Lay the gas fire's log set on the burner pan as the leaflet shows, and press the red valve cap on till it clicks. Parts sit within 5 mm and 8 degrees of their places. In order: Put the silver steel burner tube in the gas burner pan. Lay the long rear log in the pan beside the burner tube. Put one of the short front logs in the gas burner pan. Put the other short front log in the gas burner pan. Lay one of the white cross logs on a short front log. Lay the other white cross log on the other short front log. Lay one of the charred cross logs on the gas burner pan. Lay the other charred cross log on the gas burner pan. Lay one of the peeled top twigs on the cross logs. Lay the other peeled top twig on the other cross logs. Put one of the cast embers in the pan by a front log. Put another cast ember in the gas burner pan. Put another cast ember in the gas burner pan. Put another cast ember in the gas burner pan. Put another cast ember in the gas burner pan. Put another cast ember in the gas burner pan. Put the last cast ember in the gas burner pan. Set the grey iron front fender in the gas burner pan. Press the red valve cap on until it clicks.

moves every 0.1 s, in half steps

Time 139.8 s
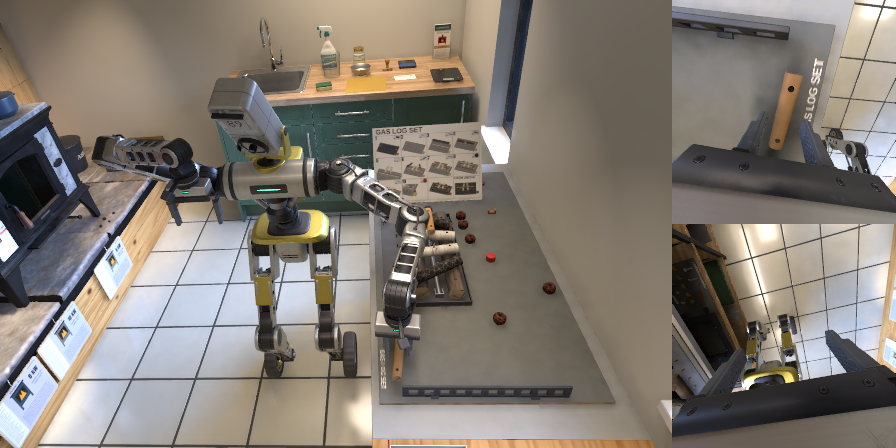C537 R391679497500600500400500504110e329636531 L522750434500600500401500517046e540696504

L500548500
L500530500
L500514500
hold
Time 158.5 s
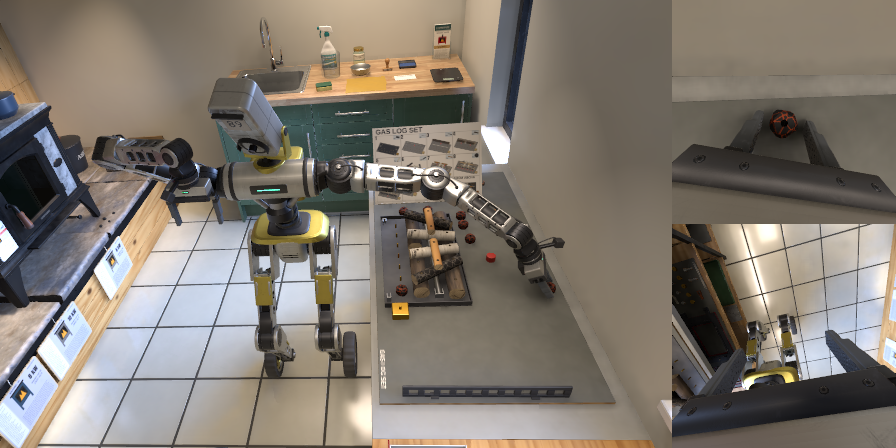C537 R391679497500600500400500504110e329636531 L642756491551585484471500404056e562689544

hold
hold
hold
L500498500500500500460
L500498500500500500460
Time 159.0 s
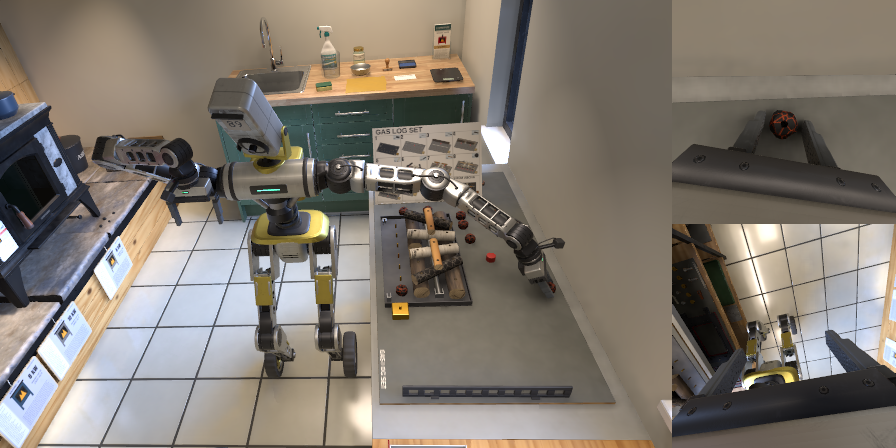C537 R391679497500600500400500504110e329636531 L643757490551585484471500404035e562689544

L500500500500500500465
hold
hold
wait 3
L500486500
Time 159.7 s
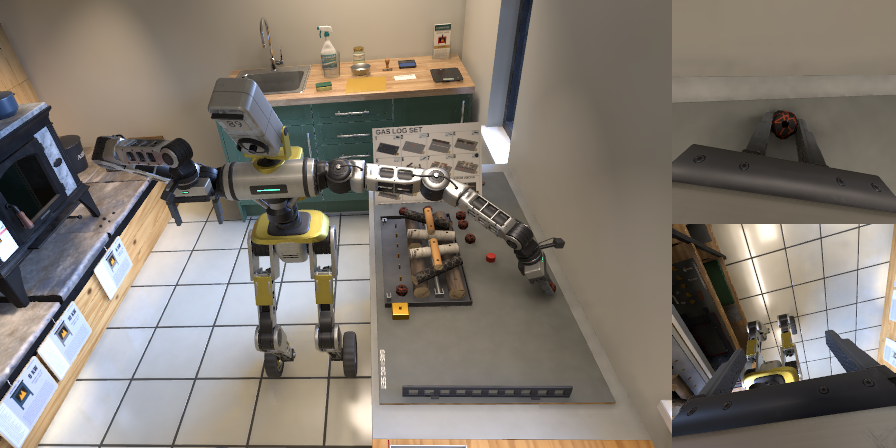C537 R391679497500600500400500504110e329636531 L643756491551585485471500404032e562689544

L500472500
L500468500
L500474500
L500486500
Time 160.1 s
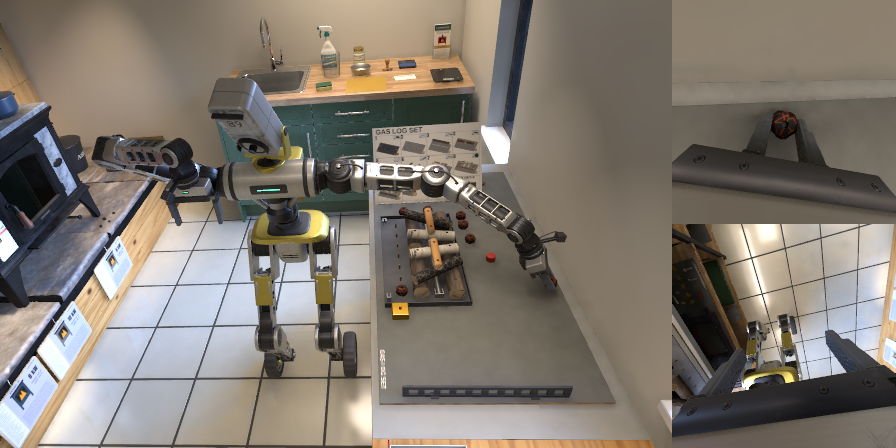C537 R391679497500600500400500504110e329636531 L642751490551585484471500404032e562688546

hold
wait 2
B497500500
B489500500
B478500500
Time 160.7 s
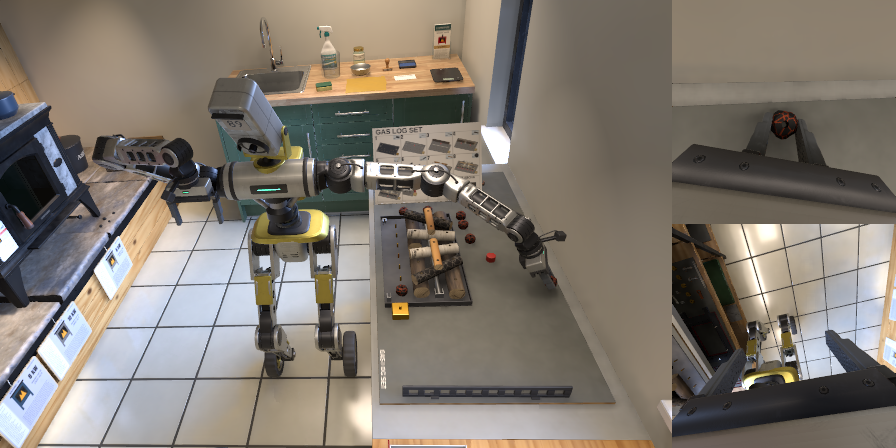C537 R391679498500600500400500504110e329636533 L643751492551585485471500404032e562687548

B467500500
B457500499
B449500499
B442500499
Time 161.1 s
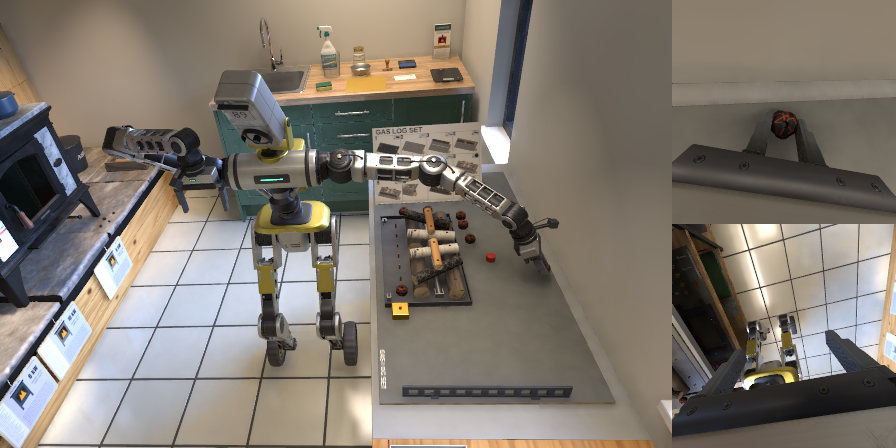C537 R392679516500600500400500504110e329636550 L643750509551585484470500404032e563687564

B436500500
B433500499
B432500499
B433500499
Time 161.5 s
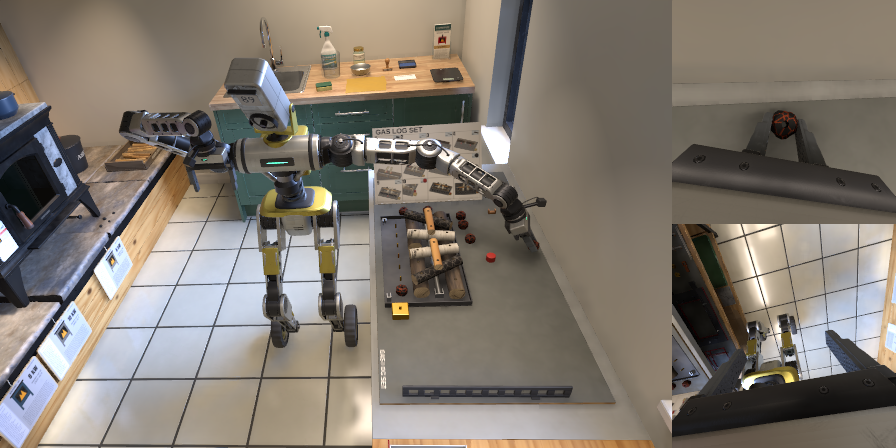C537 R393679544500600500400500504110e330636578 L644750537551585484470500405032e564687592

B436500500
B441500500
B447500499
B455500499
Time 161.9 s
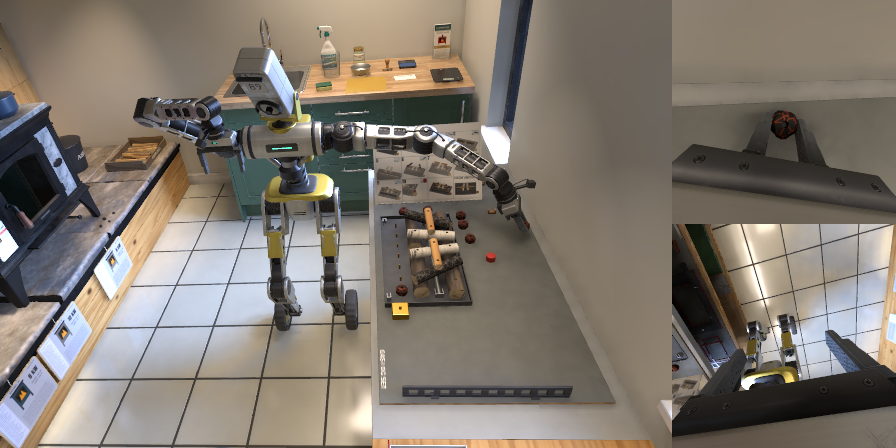C537 R394679570500600500400500504110e331636604 L645750562551585484470500405032e565687618

B465500499
B476500500
B487500500
hold
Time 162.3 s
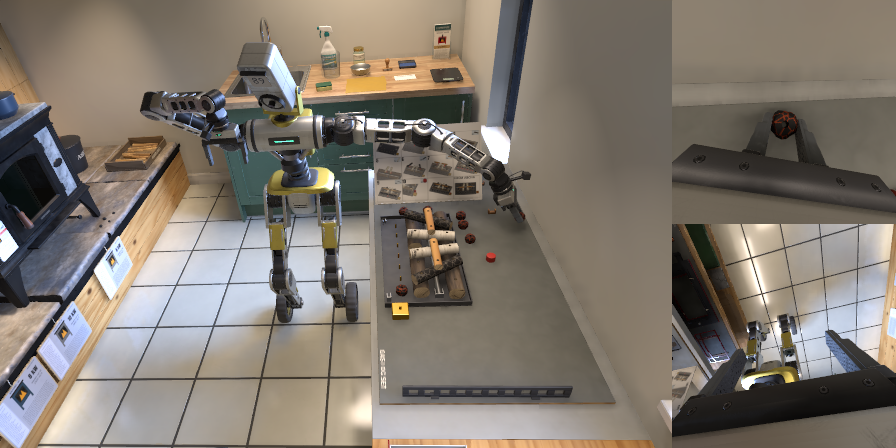C537 R394679582500600500400500504110e332636616 L645750573551585484470500405032e566687629

hold
hold
hold
hold
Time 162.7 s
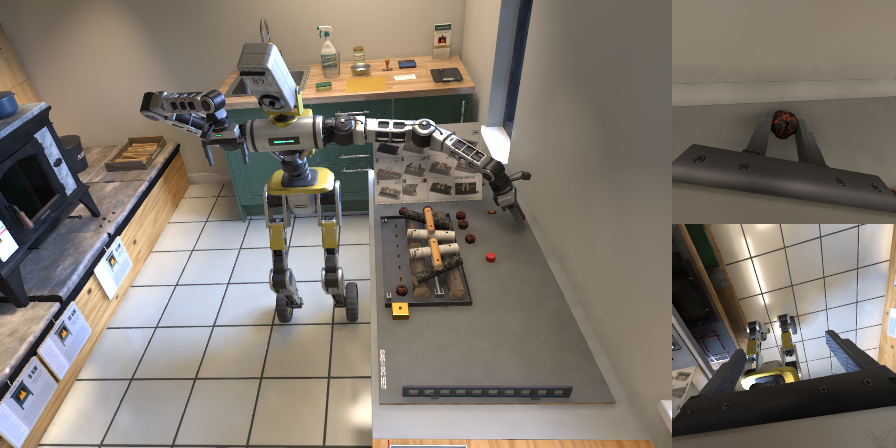C537 R394679581500600500400500504110e332636615 L645750573551585484470500405032e565687629

hold
hold
L500486500
L500466500
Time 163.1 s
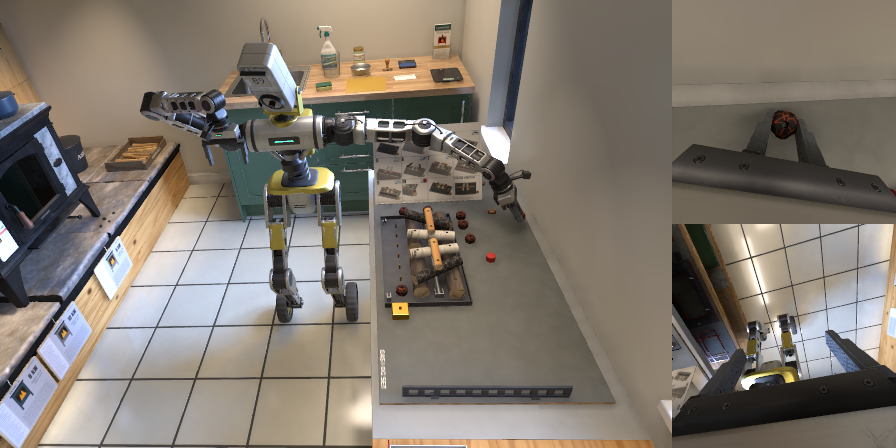C537 R394679581500600500400500504110e332636615 L645749573551585484470500405032e566687629

L496436498
L491412496
L474398485500498500500
L453400473500496500500
